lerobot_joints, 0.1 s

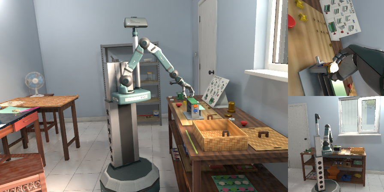R joints -63 24 120 -5 -30, 304 476 161, 33 -2 -95, 6 100 0, 43, tips 11 15 125, 24 72 126, 6 73 125. Torso joints 608. Base. Camera 1685 -708 543, -86 46 -20, 48 87 -5
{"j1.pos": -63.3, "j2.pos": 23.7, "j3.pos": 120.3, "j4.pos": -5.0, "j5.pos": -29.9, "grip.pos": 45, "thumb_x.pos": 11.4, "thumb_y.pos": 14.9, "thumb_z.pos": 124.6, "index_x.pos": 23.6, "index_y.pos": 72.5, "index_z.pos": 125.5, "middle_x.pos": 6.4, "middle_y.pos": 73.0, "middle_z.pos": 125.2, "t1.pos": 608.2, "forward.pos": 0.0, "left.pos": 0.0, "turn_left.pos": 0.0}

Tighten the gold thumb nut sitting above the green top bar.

{"j1.pos": -63.5, "j2.pos": 23.8, "j3.pos": 120.1, "j4.pos": -5.0, "j5.pos": -29.7, "grip.pos": 29, "thumb_x.pos": 16.5, "thumb_y.pos": 23.0, "thumb_z.pos": 124.6, "index_x.pos": 23.6, "index_y.pos": 72.4, "index_z.pos": 125.5, "middle_x.pos": 6.4, "middle_y.pos": 72.8, "middle_z.pos": 125.2, "t1.pos": 608.3, "forward.pos": -0.1, "left.pos": 0.0, "turn_left.pos": 0.0}
